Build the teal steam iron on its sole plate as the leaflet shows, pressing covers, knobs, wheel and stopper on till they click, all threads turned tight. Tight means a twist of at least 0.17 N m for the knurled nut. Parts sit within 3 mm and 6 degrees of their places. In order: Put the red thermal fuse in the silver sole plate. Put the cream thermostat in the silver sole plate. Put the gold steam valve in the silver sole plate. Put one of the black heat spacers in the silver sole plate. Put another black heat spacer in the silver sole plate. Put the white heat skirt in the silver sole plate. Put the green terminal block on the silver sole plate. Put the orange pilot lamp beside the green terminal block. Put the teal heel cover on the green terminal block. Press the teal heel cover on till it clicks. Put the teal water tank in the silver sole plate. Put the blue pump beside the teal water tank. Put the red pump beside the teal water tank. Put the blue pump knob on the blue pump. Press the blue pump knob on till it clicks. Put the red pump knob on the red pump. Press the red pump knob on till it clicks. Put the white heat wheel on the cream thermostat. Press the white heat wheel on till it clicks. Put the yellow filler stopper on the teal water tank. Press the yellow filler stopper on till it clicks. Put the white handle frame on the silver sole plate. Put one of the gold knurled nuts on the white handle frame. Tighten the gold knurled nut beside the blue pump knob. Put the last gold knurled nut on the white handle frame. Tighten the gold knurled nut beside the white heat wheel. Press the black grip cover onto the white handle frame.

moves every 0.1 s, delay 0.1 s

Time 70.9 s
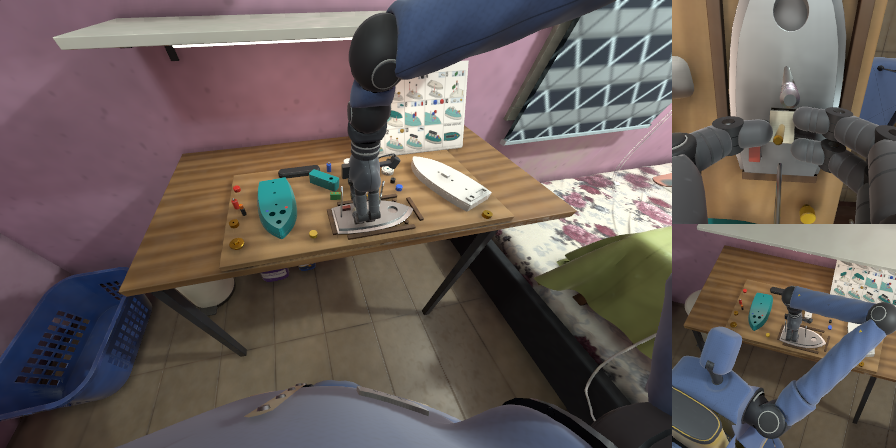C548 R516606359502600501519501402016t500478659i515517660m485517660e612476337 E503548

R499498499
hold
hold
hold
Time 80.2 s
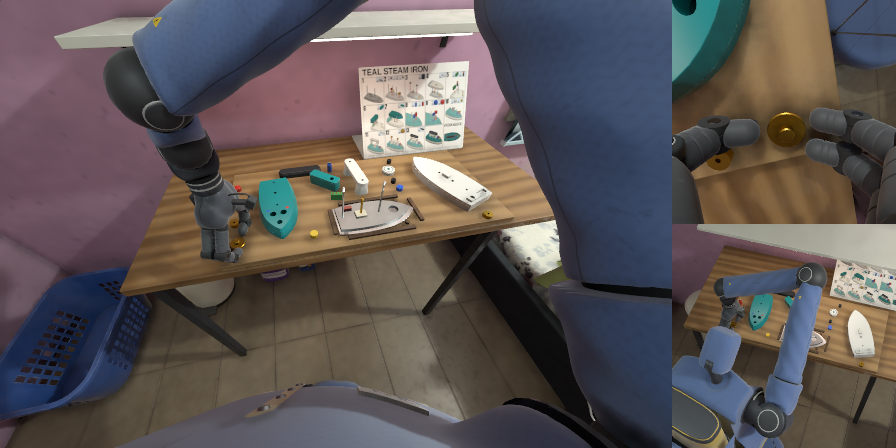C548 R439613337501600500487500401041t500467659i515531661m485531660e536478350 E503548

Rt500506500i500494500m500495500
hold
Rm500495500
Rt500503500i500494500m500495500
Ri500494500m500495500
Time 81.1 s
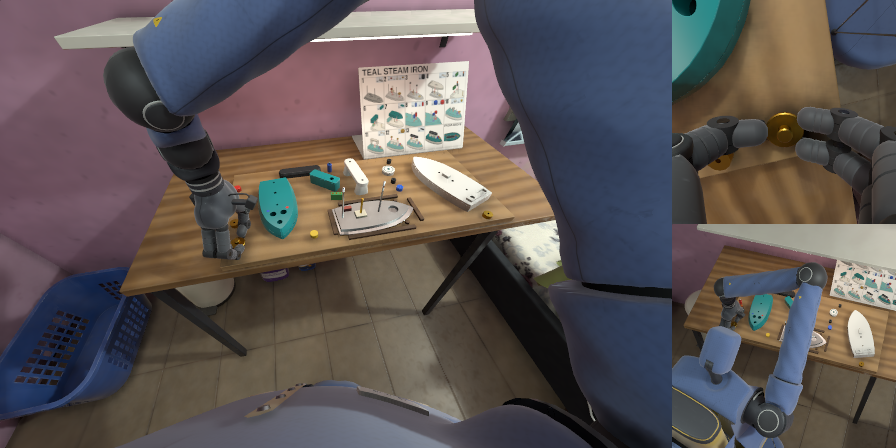C548 R439613337501600500487500401024t500474659i515520661m485521660e537478350 E503548

Rt500502498m500499499
R499499500t500504499i500497499m500497499
R499497499
R499492499e503494497
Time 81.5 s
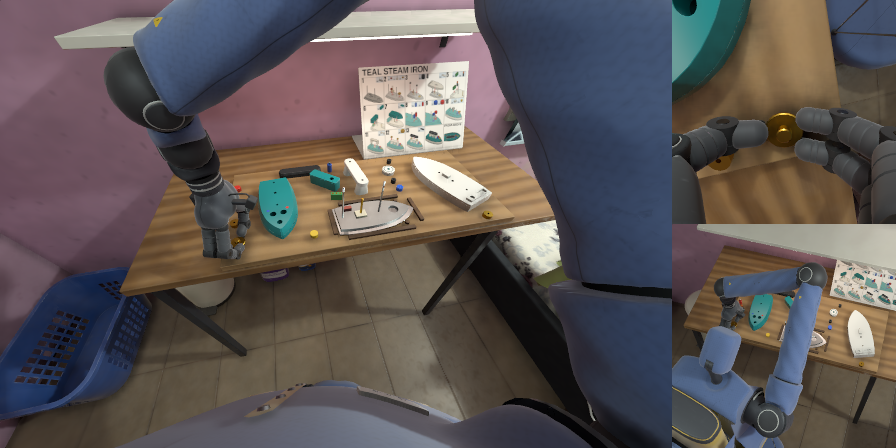C548 R439613337501600500487500401023t500475658i515519660m485521660e537478350 E503548

R500486499i500497499e504491495
R500487499e505492496
R500493499
Rt500504498m500497499
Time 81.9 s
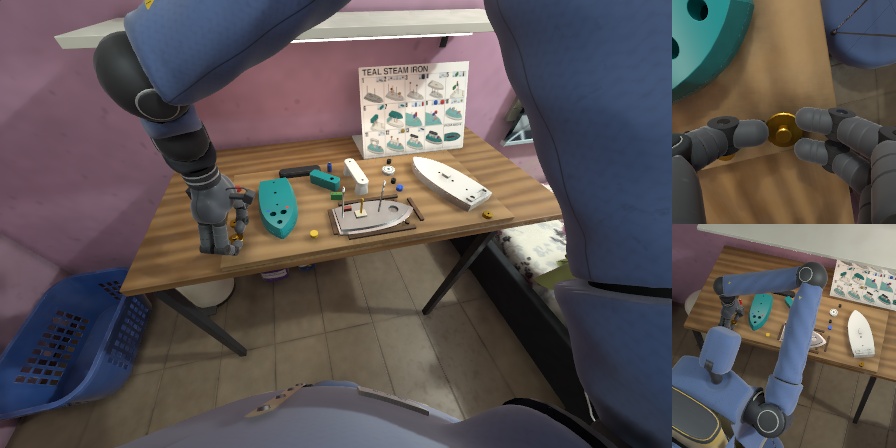C548 R439609337501600500487500401023t500475659i515519660m485521660e537475349 E503548

hold
Rt500505498i500496499m500496499
R499492499
R499479499
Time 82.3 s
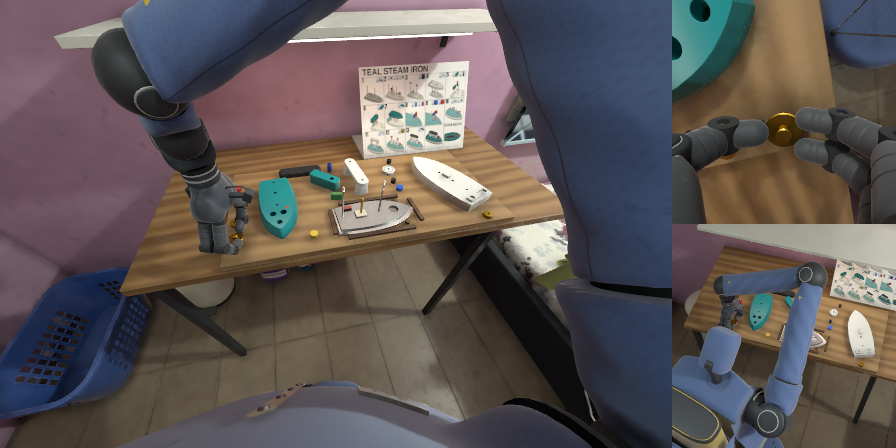C548 R439608337501600500487500401023t500475659i515519660m485521660e538474348 E503548

R500462499
R500447498
R507443500t500506498i500495498m500495498e521469480
R519448504501500500500e530470480
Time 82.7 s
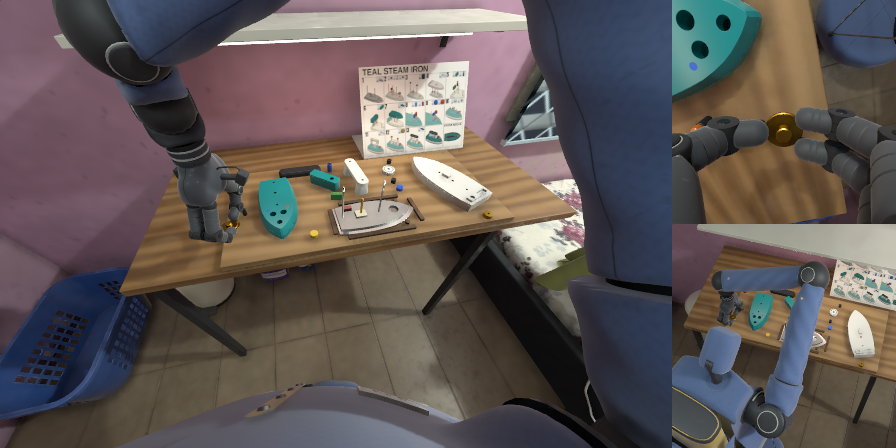C548 R439594337501600500487500401023t500475659i515519661m485521660e542467344 E503548

R534462509t500506497e542479486
R549481512e551491494
R558494515e557498497
R560499516e558501496
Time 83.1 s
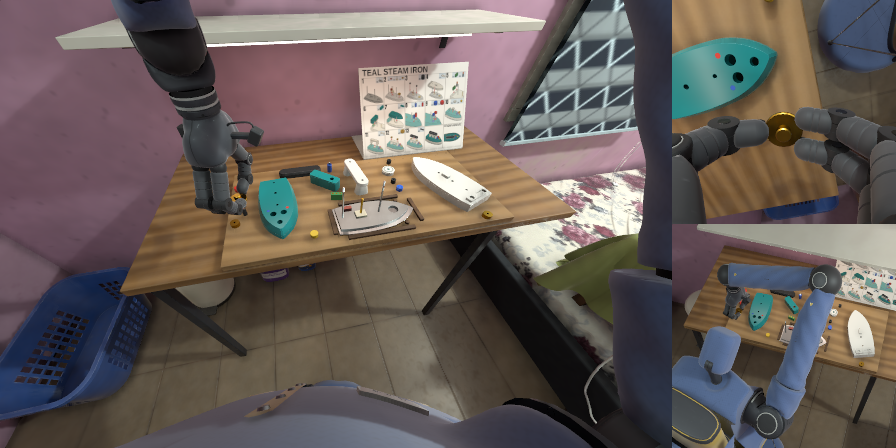C548 R456578341500600501487501401022t500475659i515519661m485520660e565458337 E503548

R560499515e557502493
R559499515e556502491
R559498515501500499500e555503488
R559499516e555505486
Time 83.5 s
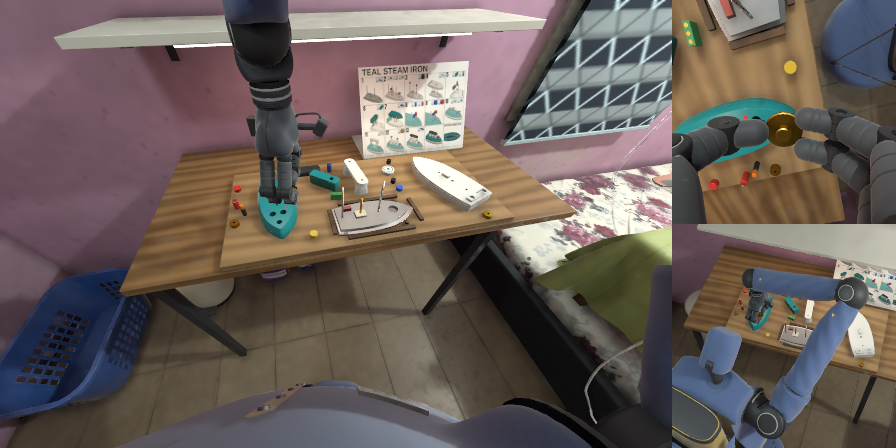C548 R481578348500600501487501401022t500475659i515519661m485520660e590459333 E503548

R560499516e555506484
R560499516e553507482
R560498516e551508480
R559498515e549509478
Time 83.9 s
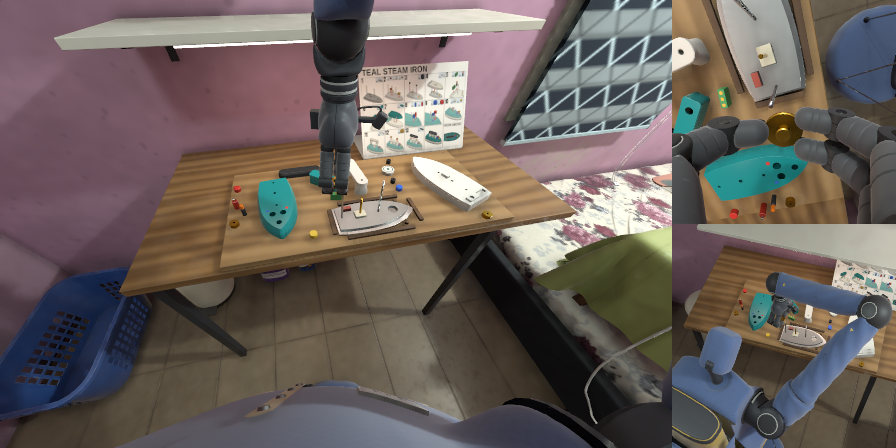C548 R504578354500600501487501401022t500475659i515519661m485520660e608461327 E503548

R559499515501500499500e547510477
R558502515e544512478
R550513513
R536530510
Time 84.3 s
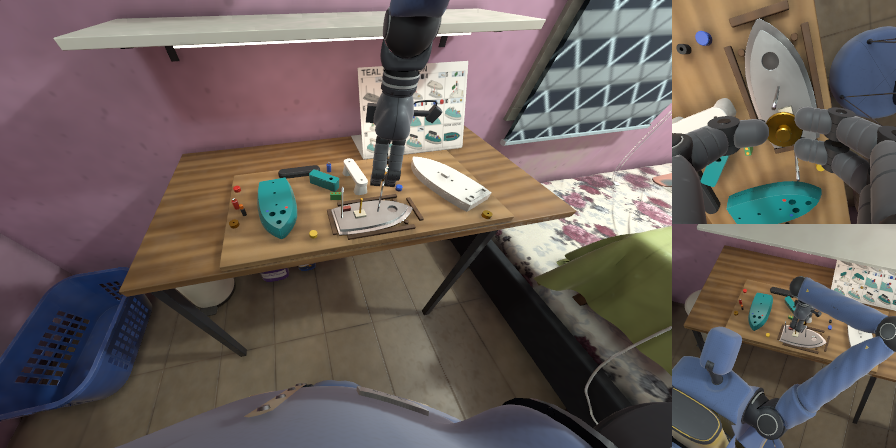C548 R529578360499600501487501401022t500475659i515519661m485520660e629466317 E503548

R520545507e514526512
R507551504e504526519
R500544500e500522519
R499531498
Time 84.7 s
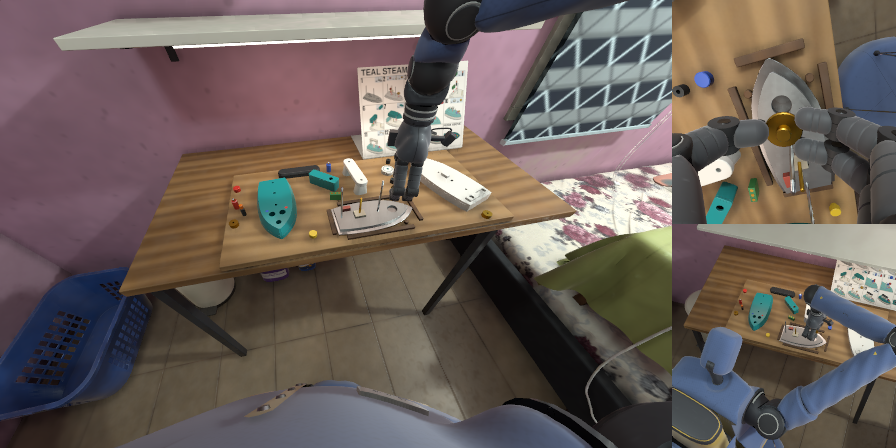C548 R540598364500600501487501401022t500475659i515519661m485520660e635478322 E503548

R500516498
R499505499
hold
hold
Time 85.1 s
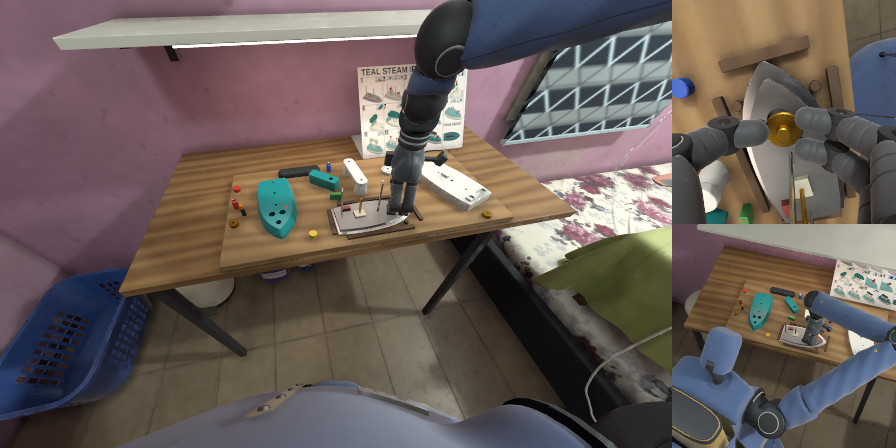C548 R540605363500600501487502401022t500475659i515519661m485520660e635480325 E503548

hold
hold
R499504501501501499500
R499510503
R499513502
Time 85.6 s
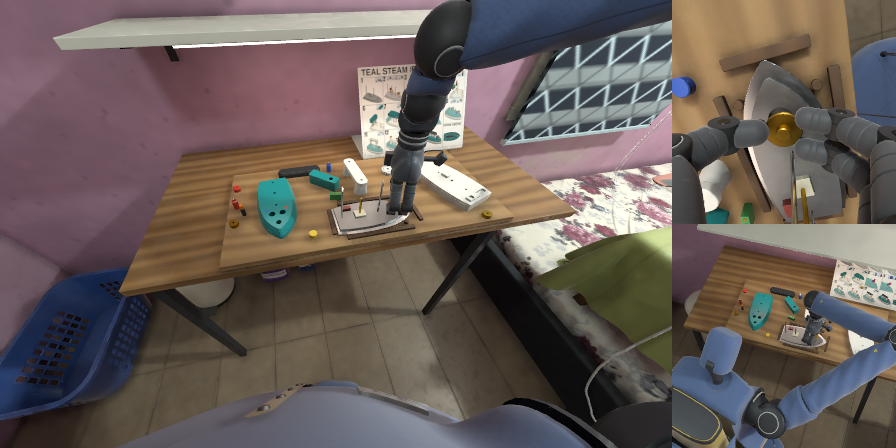C548 R540605364501600502487502401022t500475659i515519661m485520660e635481325 E503548

R499511501
R499506499
hold
hold
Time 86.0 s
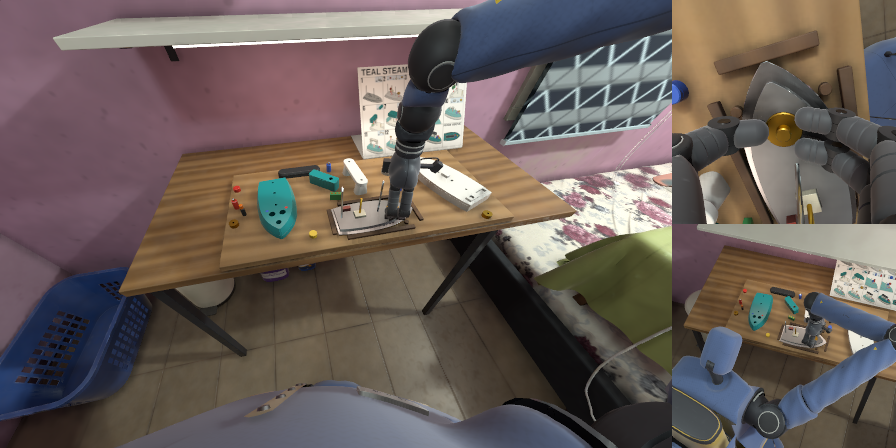C548 R540610364501600502486502401022t500475659i515519660m485520660e634483328 E503548

hold
Rt500503498i500498499m500498499
Rt500501500i500499500m500499500
Rt500498500i500502500m500502500
Rt500497500i500503500m500503500
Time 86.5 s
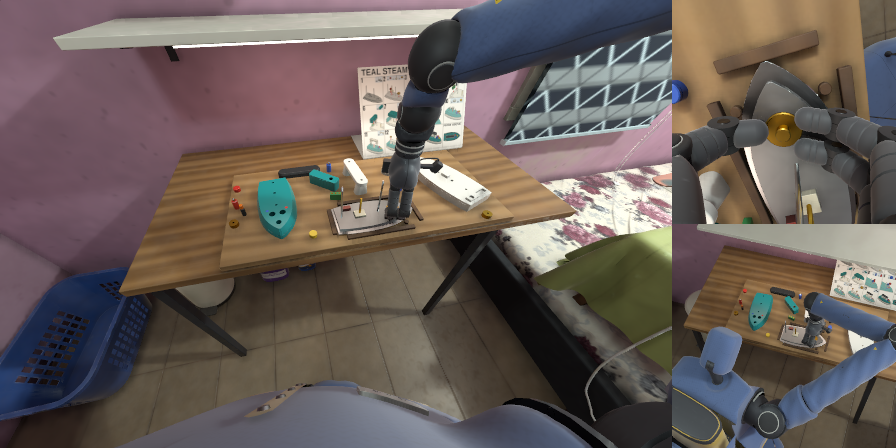C548 R540610365501600502486502401023t500474659i515518660m485520660e634483328 E503548

Rt500496500i500505500m500505500
Rt500494499i500511500m500509500
Rt500497499i500512500m500509500
Ri500510500m500508500
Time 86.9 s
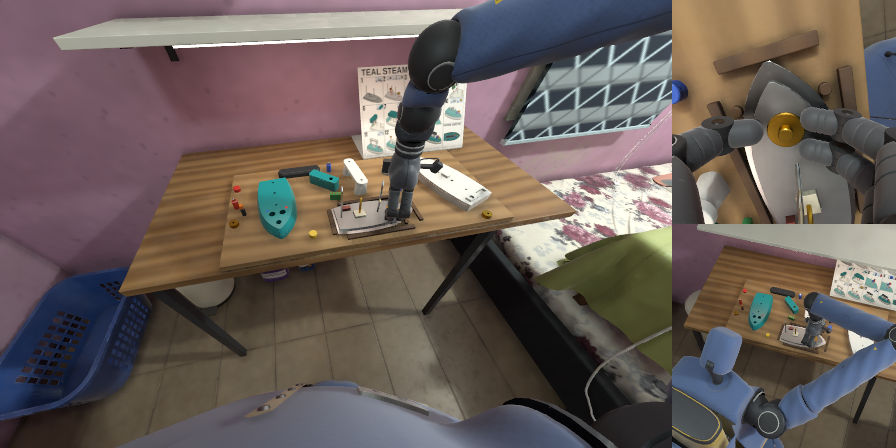C548 R540610364501600502486502401037t500469659i515527660m485528660e634483328 E503548

Ri500507500
hold
Ri500502501
Ri500500501m500501501
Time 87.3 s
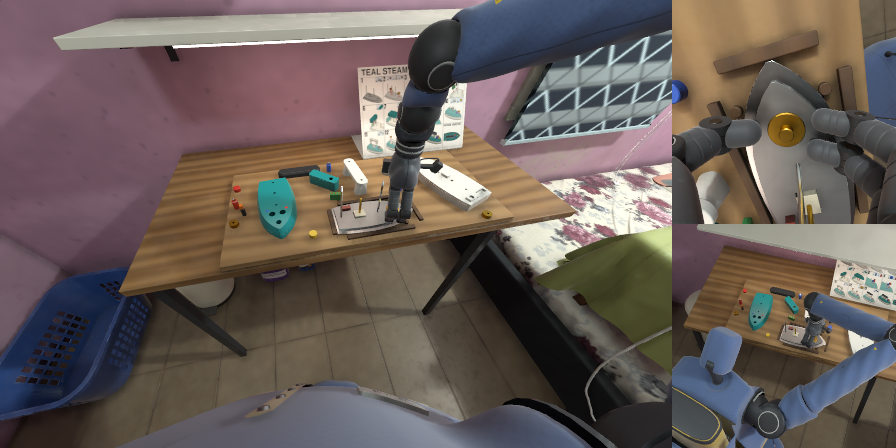C548 R540610364501600502486502401041t500469658i515533659m485532659e634483328 E503548

Ri500499501m500500501
Ri500498501m500499501
Ri500498501
R499493499t500504500i500493500m500493500
R499480499i500490500m500495500e499490492
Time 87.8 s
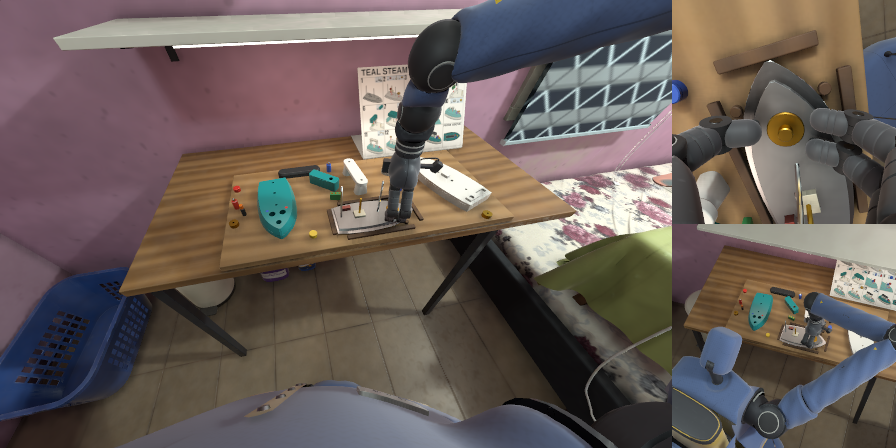C548 R540609364501600502486502401038t500470658i515530660m485530660e634483327 E503548

R499463499t500504500i500495500m500495500e501480484
R498449499i500495500m500495500e502475478
R499448501500502499500t500502500m500495500
R500456506500505499500t500502500
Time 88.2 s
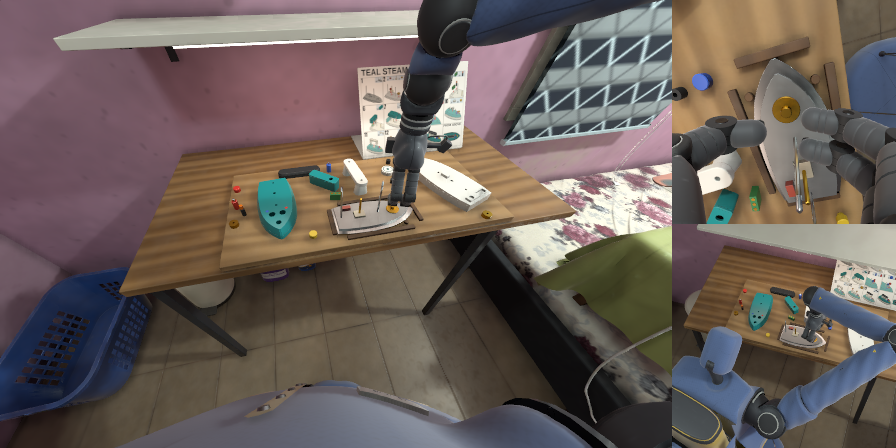C548 R540591365502600503485503401027t500474658i515523660m485523660e634473319 E503548

R501471516499513500500t500503500
R503485529499524501500t500501499i500498499m500499499e496500504
R506495542499534501500t500505498i500495498m500495498e492506512
R507498551500542500500t500501500i500499500m500499500e484499513
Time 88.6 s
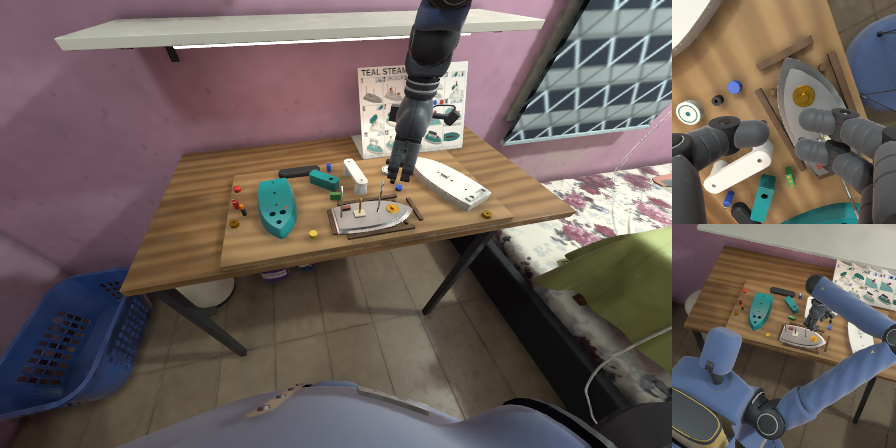C548 R541583374501600501461502408023t500476658i515521660m485521660e633471318 E503548

R507499553500544500500t500504499i500497499m500497499e480497513
R506498550500541500500t500499501i500502501m500503501e483502515
R506505540501533500500e490511517
R505515529501524500500
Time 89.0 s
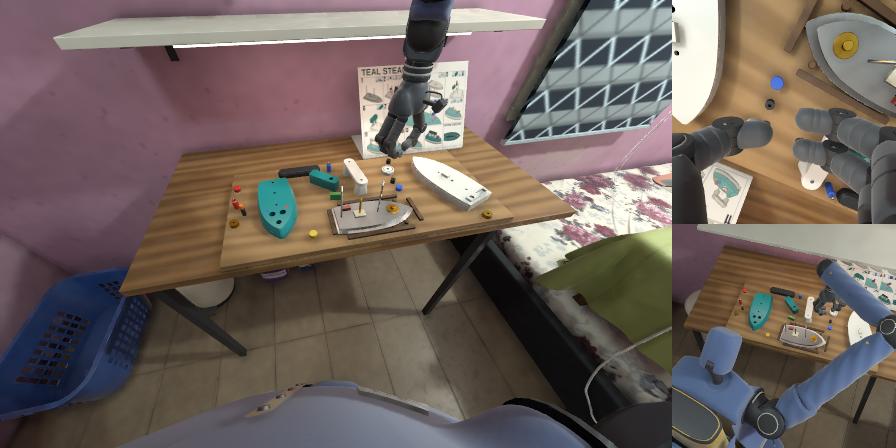C548 R545584397501600499413501450020t500478658i515520659m485520659e625472326 E503548

R502527516501514500500m500501501
R500537506501506500500
R500538500e503521513
R500529498
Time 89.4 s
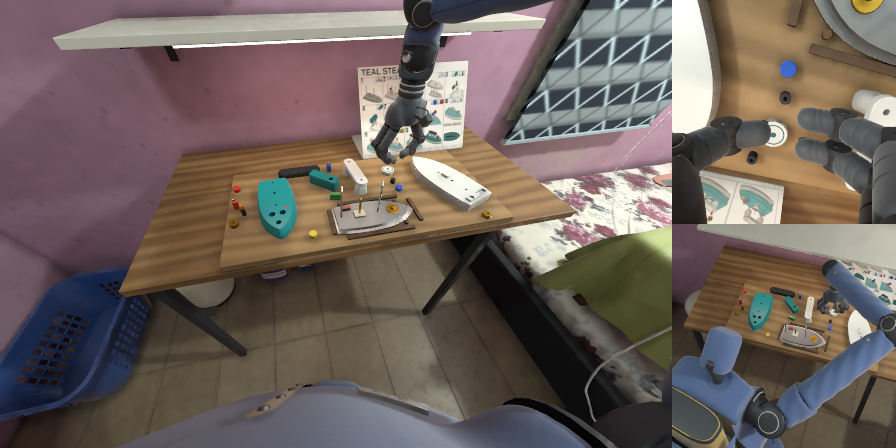C548 R546596401501600499407501462022t500477658i515521660m485521660e625479331 E503548

R498516498
R499506499
hold
hold
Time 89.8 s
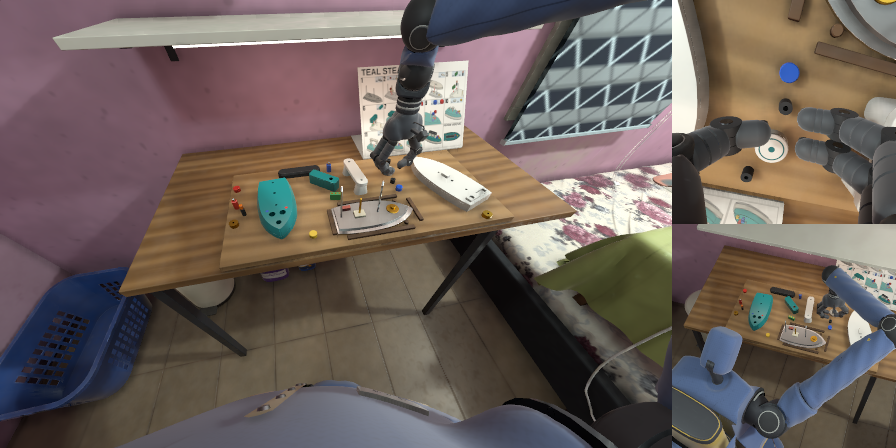C548 R546603401501600500407501462022t500477658i515521660m485521660e625483334 E503548

hold
hold
R499506499
R499514498
R499520498
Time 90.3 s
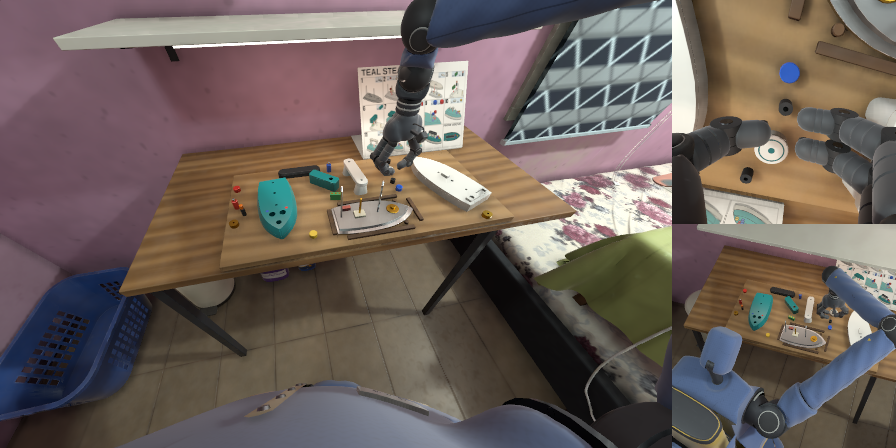C548 R546606401501600500407501462022t500477658i515521660m485521660e626485335 E503548

R499519498
R499517498
R499512499e499507505
R499507499
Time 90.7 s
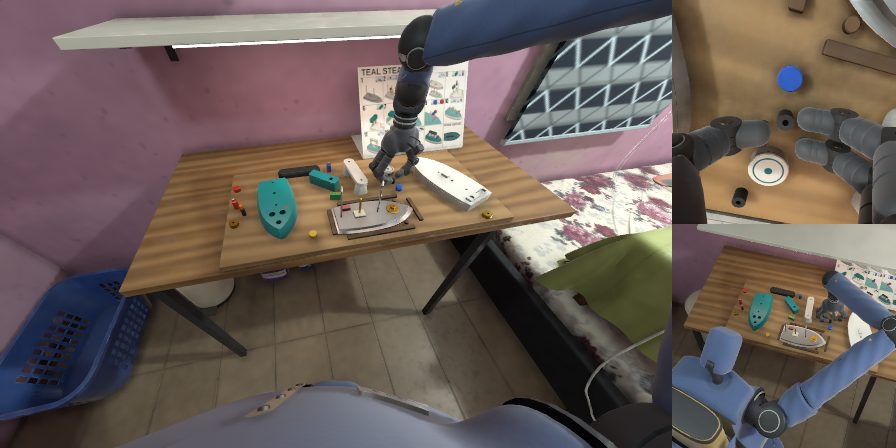C548 R546614401501600500407501462022t500477658i515521660m485521660e626488337 E503548

R499501499
hold
Rt500505501i500496501m500496500
Rm500495500
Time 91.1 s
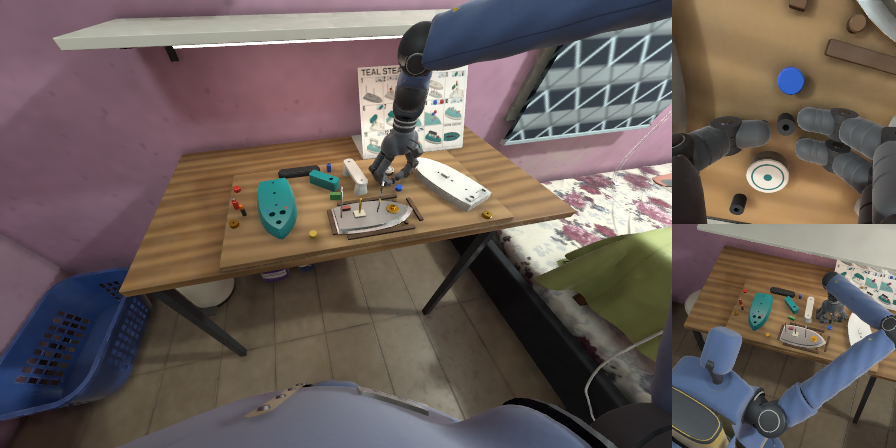C548 R546614401501600500407501462020t500478658i515520660m485521660e626489337 E503548

Rt500505500i500495500m500495500
Rt500504500i500494500m500495500
Rt500503500i500494500m500495500
Rt500500499i500498500m500495500
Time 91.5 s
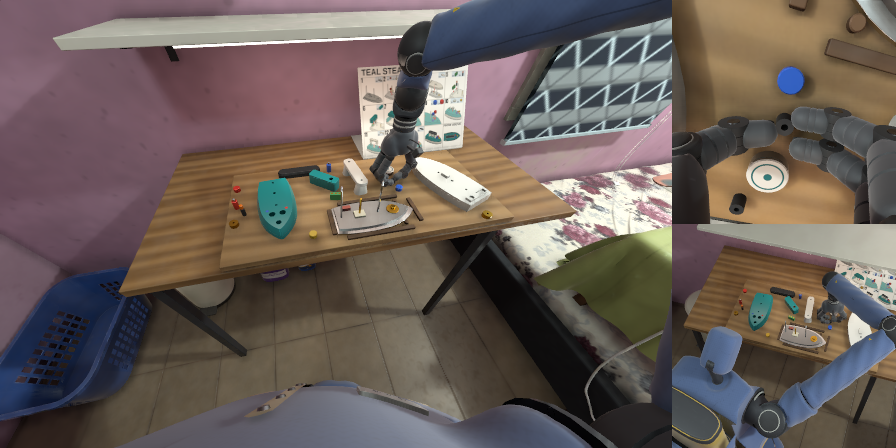C548 R546614401501600500408501462009t500483659i515514661m485514660e626489337 E503548

Rt500498499i500500499m500495499
Rm500495500
Rt500501500i500498499m500500499
Rt500503499i500497499m500500499
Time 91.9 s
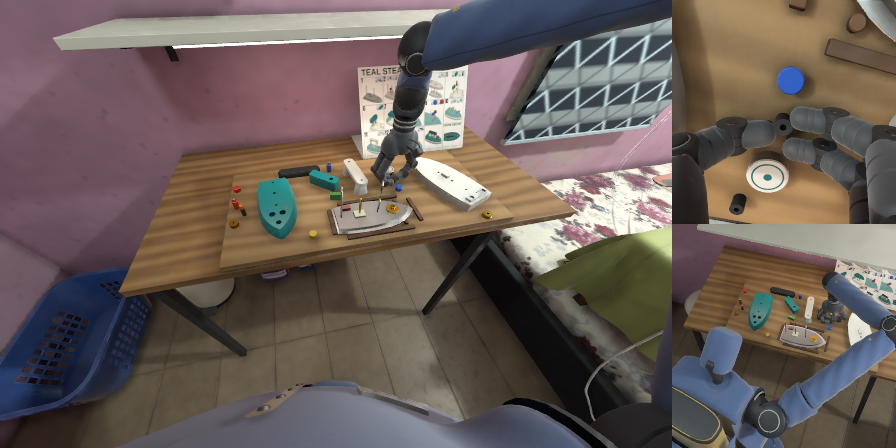C548 R546614401501600500408501462008t500481658i515514660m485509660e626489337 E503548

Rt500505498i500495498m500499498
Rt500505498m500498499
R499498499i500495498
R499497499
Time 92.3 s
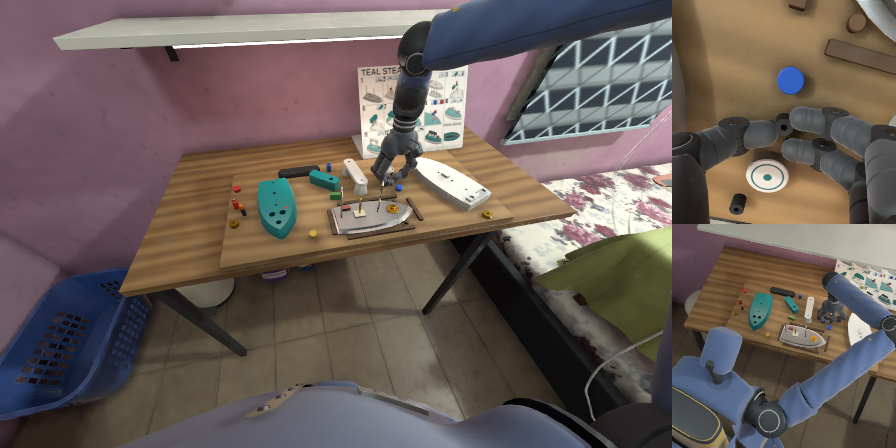C548 R546614401501600500408501462005t500483658i515514660m485509658e626489337 E503548

R499494499t500502499i500496498m500500501
R499489499m500501501
R499485499
R499489499
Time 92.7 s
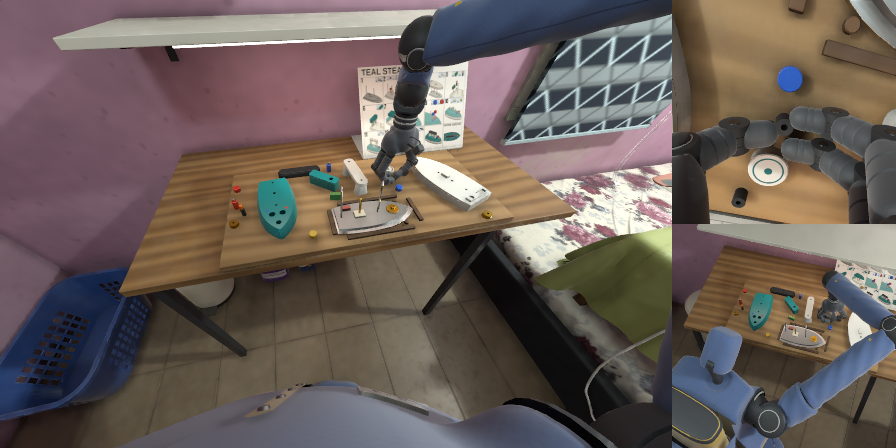C548 R546611401501600500408501462006t500483658i515514661m485509659e626487336 E503548

hold
hold
R499487500
R499475499500499500500
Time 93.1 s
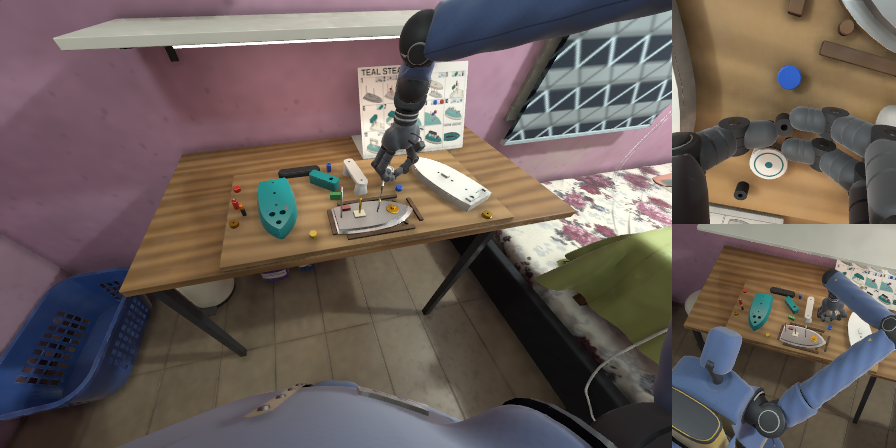C548 R546610401501600500408501462006t500483658i515514661m485509659e626487336 E503548

R497468495500497500500e498484490
R494469489500494500500e497483490
R489472480499488499500e497483490
R485477471499482499500e498484490
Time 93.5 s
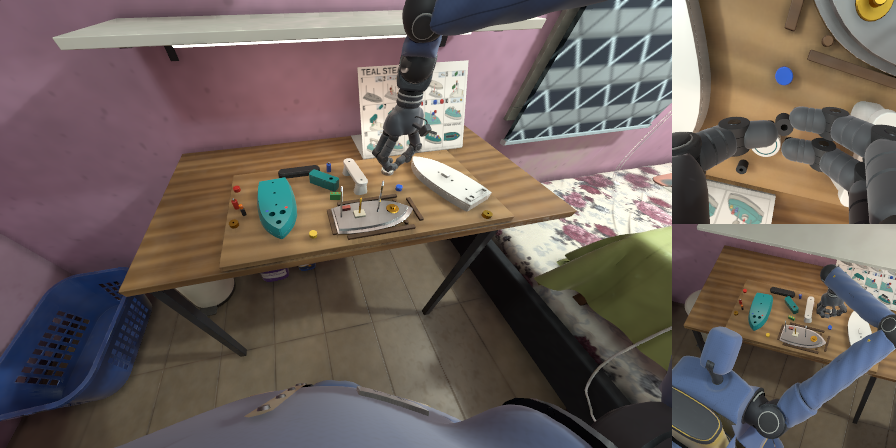C548 R545597398501600500410501456006t500483658i515514661m485509659e626480331 E503548

R481478461499475500500e499483487
R478476454499471500500i500495498e500480484
R477475451498469500500t500503499m500499500e498480484
R476475451498469501500t500503498m500499499e497480484
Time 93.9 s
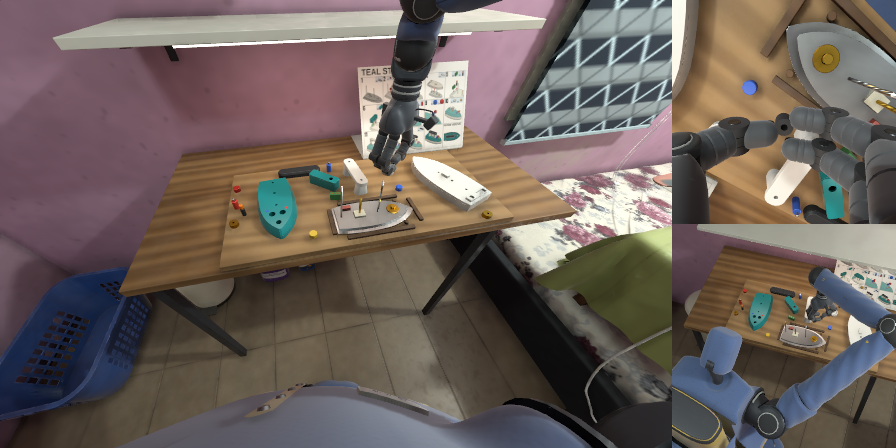C548 R535586379501600499437500422006t500483659i515514661m485509659e624469324 E503548

R479478457498473501500t500504498i500494497
R482482464498477501500m500498499
R487493475498484500500
R492501484498490500500t500505498i500493497
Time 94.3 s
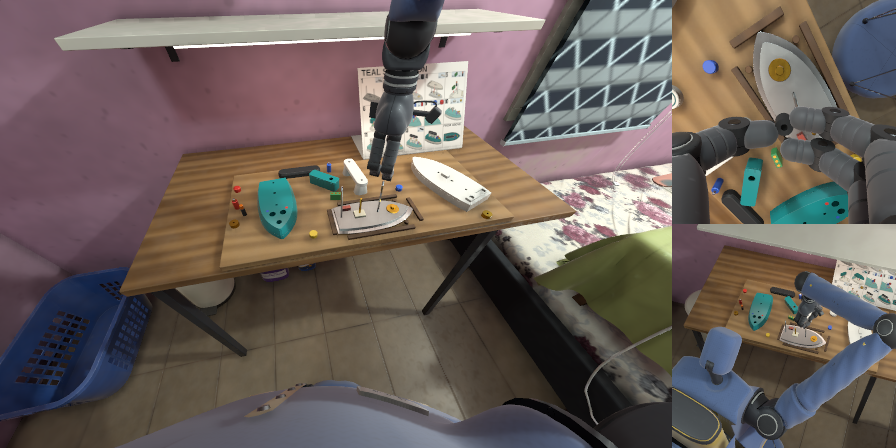C548 R529580365501600498464499407005t500483658i515514661m485508658e624464319 E503548

R496503492499495500500t500504498i500494497
R498501497t500503499i500495498m500501501
Rt500502499m500502501
hold
hold
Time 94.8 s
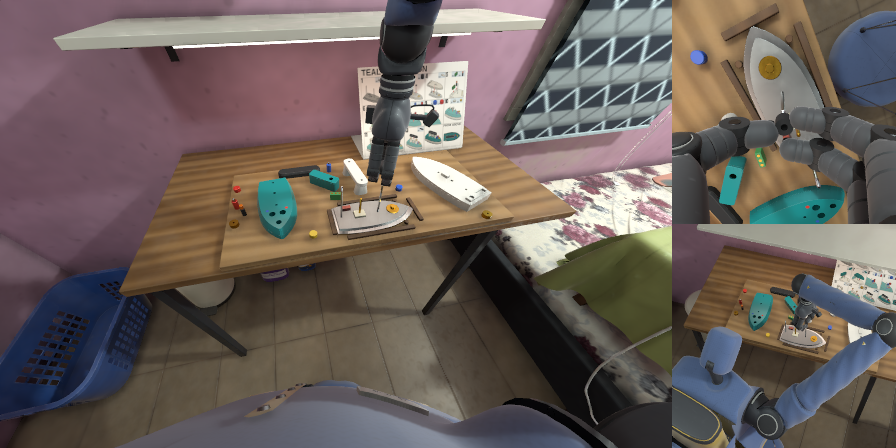C548 R527581362501600497470498405005t500483659i515514661m485508659e623463320 E503548

hold
R499503499
R499508499500500501500
R500511500
R500509499
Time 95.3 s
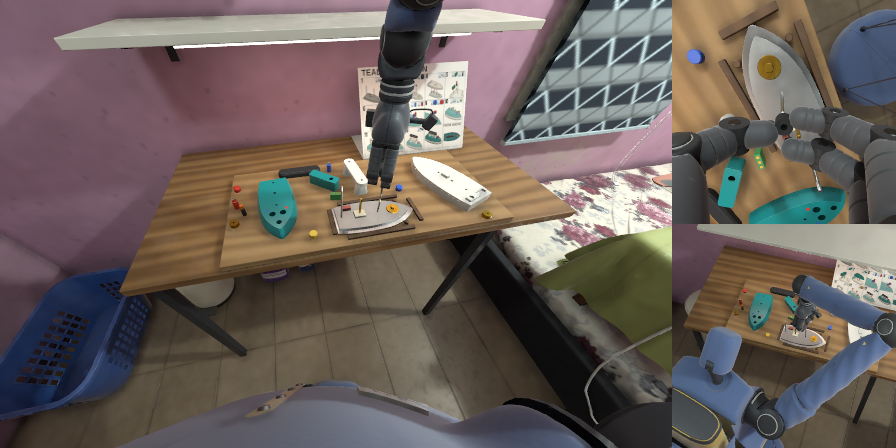C548 R528584363500600497470497405005t500483659i515514661m485509659e624465321 E503548

R499505499
Re499499500
hold
hold
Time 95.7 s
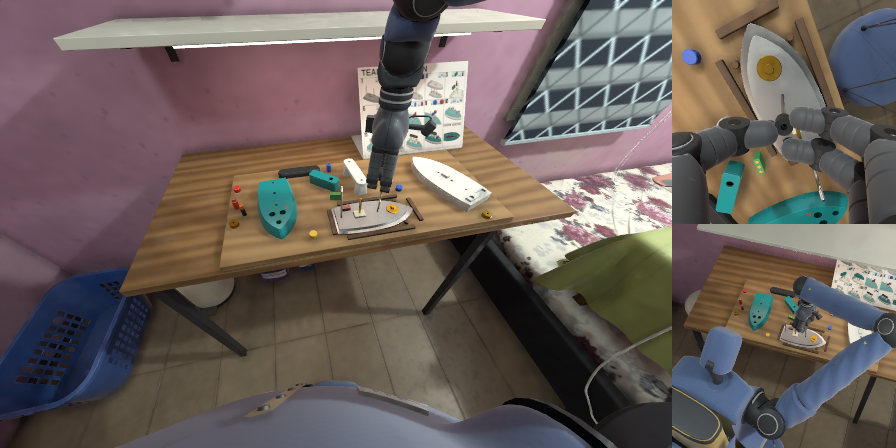C548 R528586362500600497470497405005t500483659i515514661m485509659e623466321 E503548

R499510499
R499522499
R499532499
R499535499t500503499m500499500e499520517
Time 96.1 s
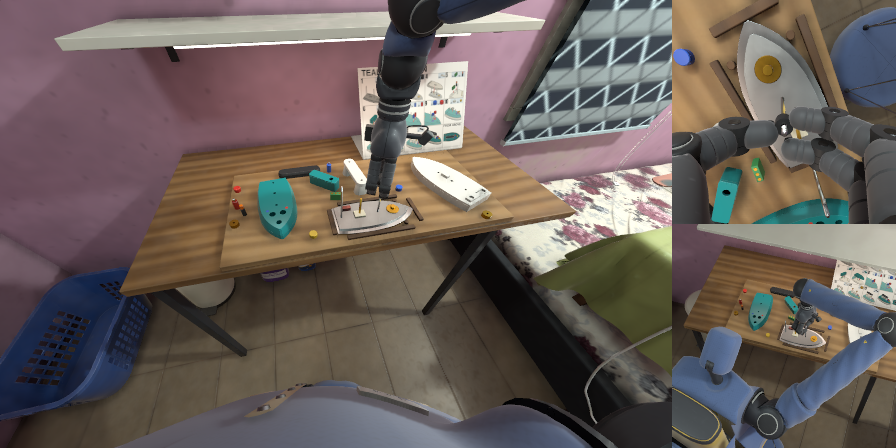C548 R528592363500600497470497405005t500483659i515514661m485509659e623468324 E503548

R499533499e499518515
R499528499i500494497e499516513
R499519499t500503498
R499513499
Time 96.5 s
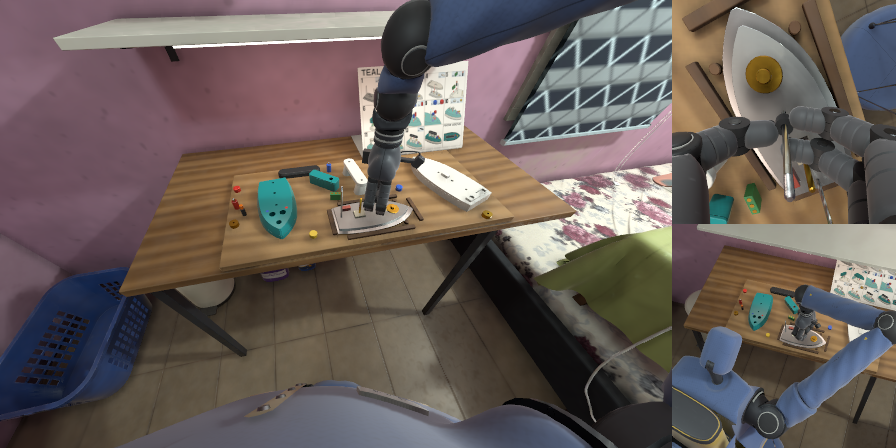C548 R528606362501600497470497405005t500484659i515514661m485508659e622475330 E503548

R499506499
R499502499
hold
hold
Rt500502499i500495498
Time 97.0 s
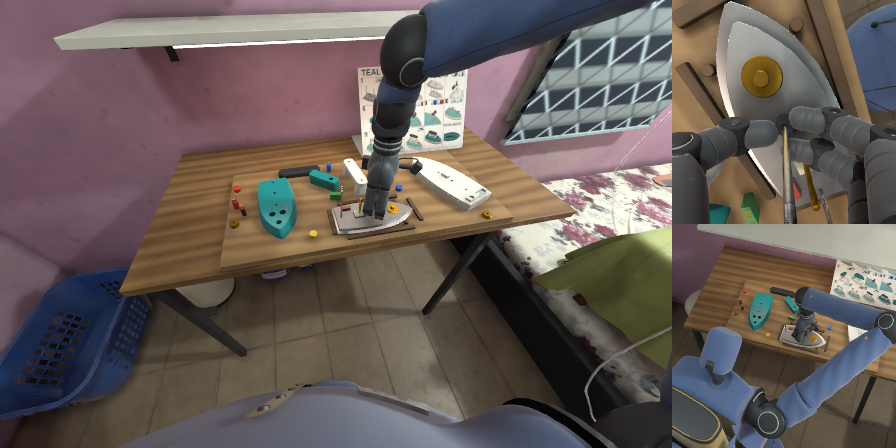C548 R528609362500600497470497405005t500483659i515514661m485508659e622477332 E503548

Rt500501500i500498499
Rt500499500i500501500m500501500
Rt500498500i500502500m500503500
Rt500496500i500504500m500504500
Rt500495500i500505500m500505500
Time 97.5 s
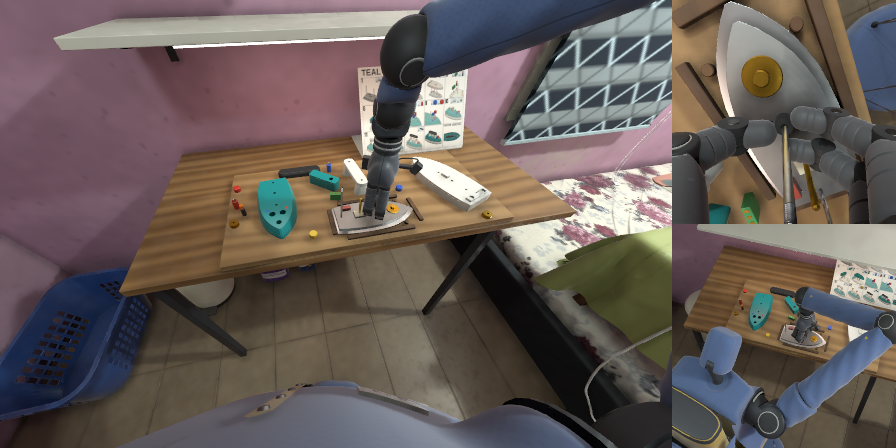C548 R528609362500600497470497405008t500482659i515515661m485509659e622477332 E503548

Ri500505500m500509501
Rt500499500i500503499m500508501
Rm500506501
hold
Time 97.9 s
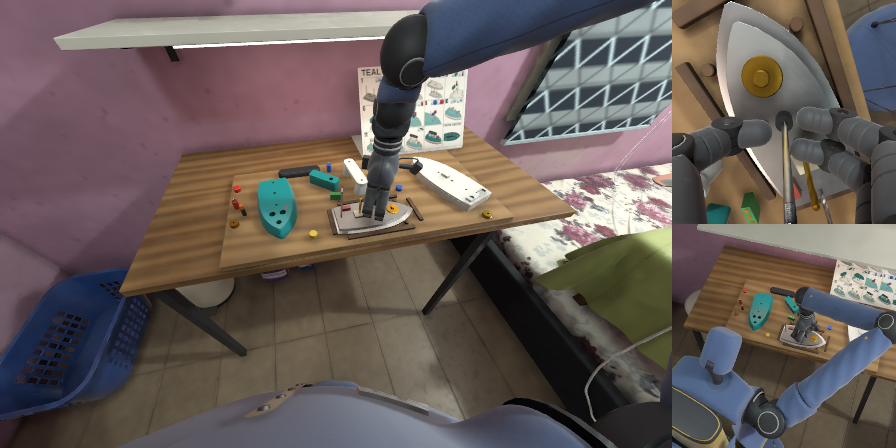C548 R528608362500600497470497405019t500478659i515520661m485518660e622477332 E503548

hold
hold
R499485499
R499470499
R499455499e504478480
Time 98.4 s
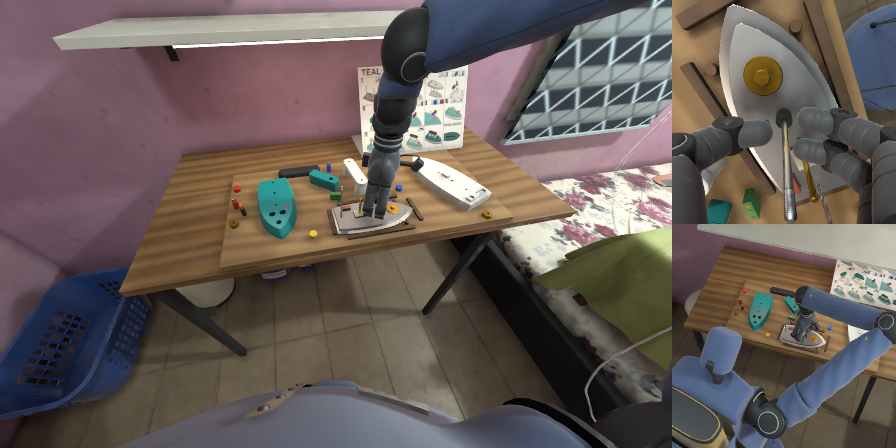C548 R528603362500600497470497405019t500478659i515520660m485519660e623475329 E503548

R499448500t500499500i500501500m500502500e502474476
R500451504501497499500e501477478
R502463509501492499500e499483484
R506480522503482498500e495488492
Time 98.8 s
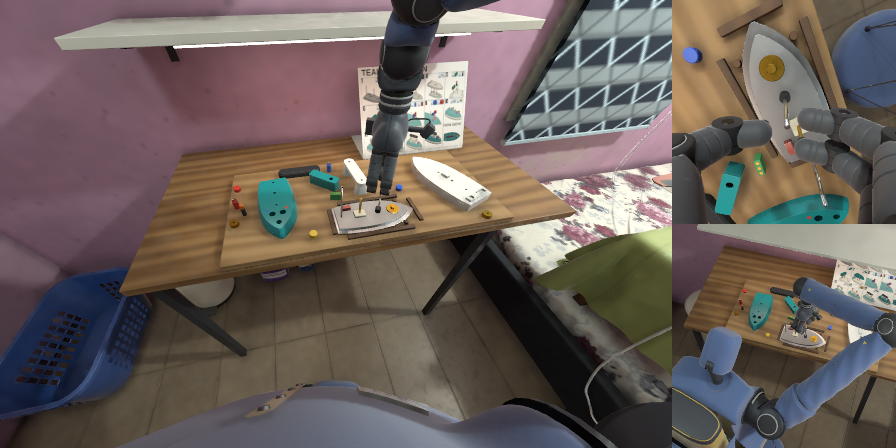C548 R528585364500600498473499404021t500478659i515521660m485521660e623466322 E503548

R509494535506473497500e492493499
R512501544508465495500e490496503
R514503548508461494500e490496504
R515504550508459492500e489497505
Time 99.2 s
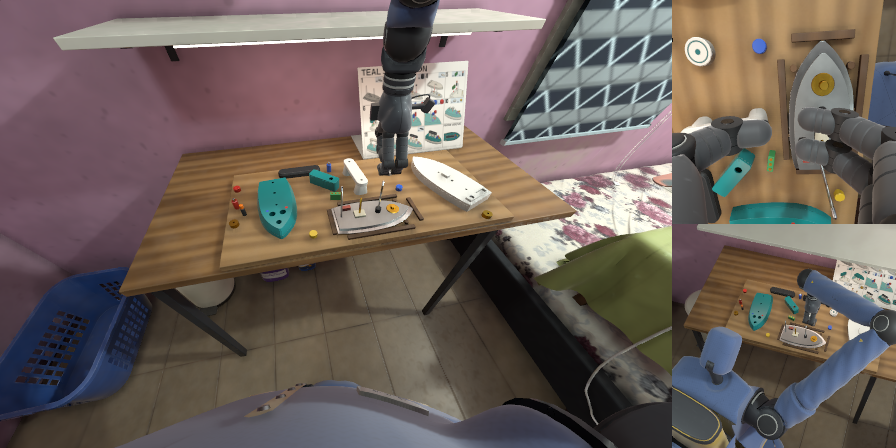C548 R534583382504600508523507403021t500478659i515521660m485521660e619462321 E503548

R515504552509459491500e488498506
R515505553509458489500e487498507
R515504553508458488500e486499507
R515505553507459486500e485500509
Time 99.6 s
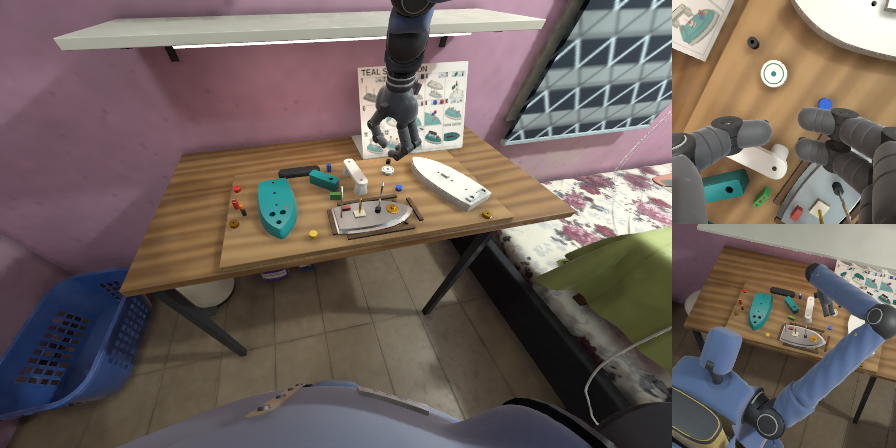C548 R541585405509597522575507435021t500478659i515521660m485521660e613460323 E503548

R515505553507460485500e485501509
R514506549506462485500e490506512
R512508540505469487500e501519518
R509515529502478490500e510532524
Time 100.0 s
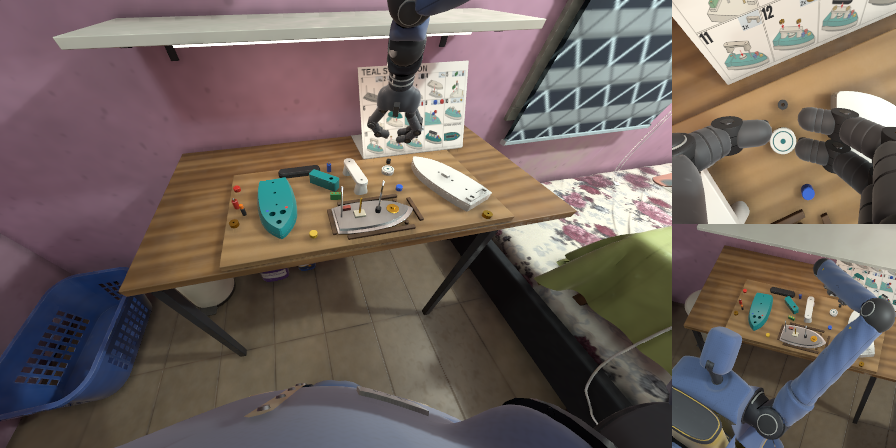C548 R547587424513594532597494478021t500478659i515521660m485521660e608460326 E503548

R505527516499488494500e513544529
R502533506497496496500e510544528
R499527501497500498500e503531521
R498518499497501499500
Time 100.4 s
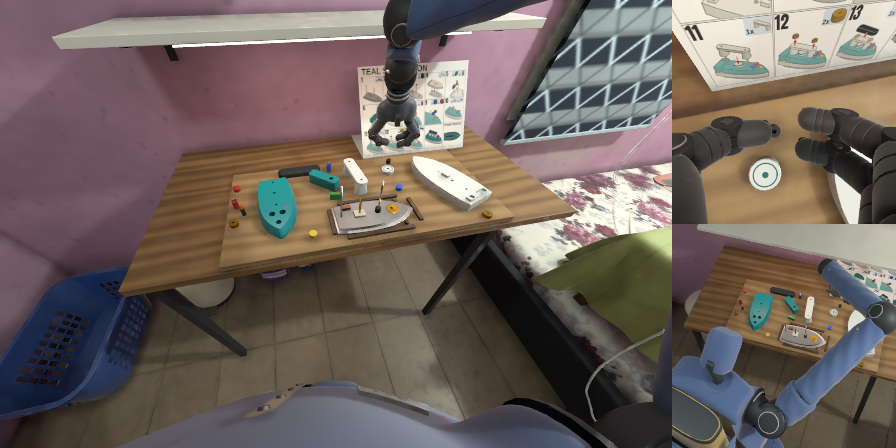C548 R549599430516594532599486494021t500478659i515521660m485521660e612475336 E503548

hold
R499501499
hold
hold
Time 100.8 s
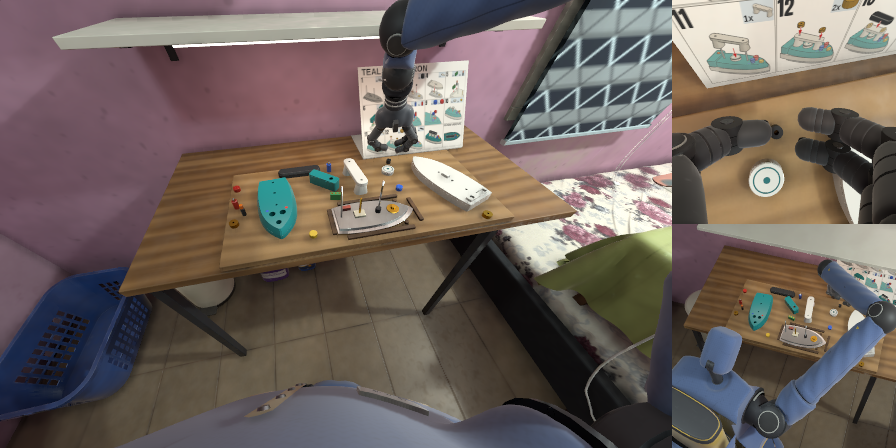C548 R549602430516594530599485493021t500478659i515521660m485521660e611479339 E503548

R499506499
R498514499501499500500
R498519499
R498518499
